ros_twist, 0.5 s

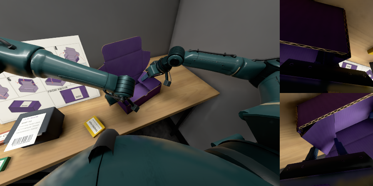R 506 -182 57, 48 37 -80, -35 91 22, 51. L 432 7 23, 54 21 -82, -37 93 -1, 16. Base. Head -16 48. Camera 104 -22 399, 65 -19 -74, -28 -96 0

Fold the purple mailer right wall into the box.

right_twist: {linear: {x: 0.004, y: -0.007, z: -0.041}, angular: {x: -0.37, y: -0.15, z: 0.00}}
right_gripper: {position: 0.021}
left_twist: {linear: {x: 0.000, y: 0.000, z: 0.000}, angular: {x: 0.00, y: 0.00, z: 0.00}}
left_gripper: {position: 0.015}
cmd_vel: {linear: {x: 0.000, y: 0.000}, angular: {z: 0.000}}
head: {pan: 0.00, tilt: 0.00}
